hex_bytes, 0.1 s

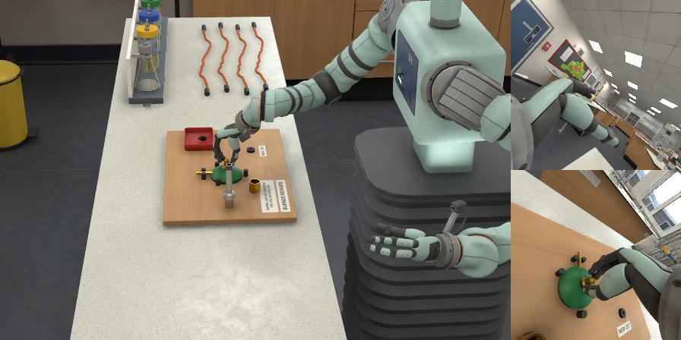R -58 1075 1884, -1 100 1, -83 -1 56, 21, tips 13 23 104, 20 56 105, 6 56 105. L 228 853 1234, -95 -11 29, 25 30 92, 81, tips 13 10 103, 18 -89 104, 3 -89 105. Base. Camera 1145, 1 51 86, 100 -1 0

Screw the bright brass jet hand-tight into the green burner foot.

8058008097F77FE58BBD1800800800800800800800800800803806803800800800000800800800800800800800800800800800800
